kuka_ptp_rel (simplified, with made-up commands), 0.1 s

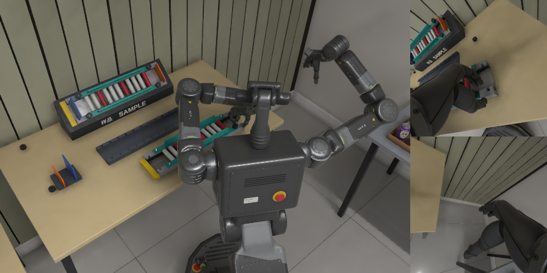R joints 120 71 -71 105 -94 95 -147, 474 -368 267, 0 0 -100, 100 0 0, 96, tips 15 -12 123, 21 106 124, 4 106 125, -13 107 122, -28 104 102. L joints 110 -3 -97 100 75 -110 138, 430 -58 57, 0 0 -100, -78 -63 0, 32, tips 15 -23 124, 24 -70 125, 6 -70 125, -10 -40 66, -21 -39 59. Torso joints 185. Base. Camera -791 372 1260, 69 -15 -71, -19 -98 3

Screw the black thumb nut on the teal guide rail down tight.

R: PTP_REL {A1 -0.14, A2 0.03, A3 -0.07, A4 0.04, A5 -0.05, A6 -0.13, A7 0.01}
L: PTP_REL {A1 0.07, A2 -0.72, A3 -0.43, A4 -1.34, A5 1.78, A6 -0.73, A7 3.17}
L: GRIP(32.4)
